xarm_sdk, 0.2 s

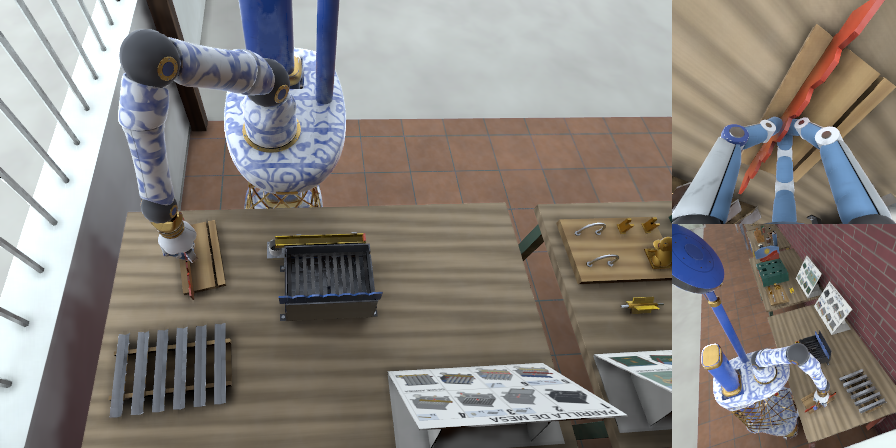R 359 -236 35, 0 0 -100, -21 98 0, 0, tips 0 -10 147, 5 5 146, -6 5 146. Base. Camera 868 75 1114, -48 8 -87, 6 100 6
arm.set_servo_cartesian([358.6, -235.9, 34.6, -180.0, 0.0, -167.8])
arm.set_gripper_position(1)
arm.move_thumb(0.0, -10.1, 146.7)
arm.move_index(5.4, 4.6, 146.0)
arm.move_middle(-5.5, 4.5, 145.7)
base.move(0.0, 0.0, 0.0)

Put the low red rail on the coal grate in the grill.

arm.set_servo_cartesian([358.6, -235.7, 35.4, -180.0, 0.0, -167.8])
arm.set_gripper_position(139)
arm.move_thumb(0.0, 14.2, 131.3)
arm.move_index(-19.2, -12.1, 124.3)
arm.move_middle(18.5, -12.5, 124.7)
base.move(0.0, 0.2, 0.0)
